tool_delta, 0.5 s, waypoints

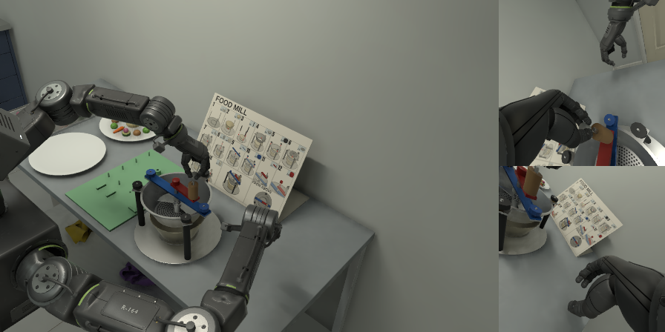R 72 876 822, -1 100 0, 27 0 96, 30, tips 12 18 105, 20 60 106, 6 60 106, -8 34 55, -18 33 50. L -106 789 991, -5 100 0, -100 -5 -7, 6, tips 13 -28 104, 20 -43 105, 5 -49 106, -8 -36 47, -18 -35 43. Base. Camera 1063, 3 60 80, 100 -5 0

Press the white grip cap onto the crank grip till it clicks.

R500500500500500500501t500500500i500500500m500500500r500500499l500500499 L504502502504498500494t499489497i499502499m500510495r500500500l500501501 B500500500
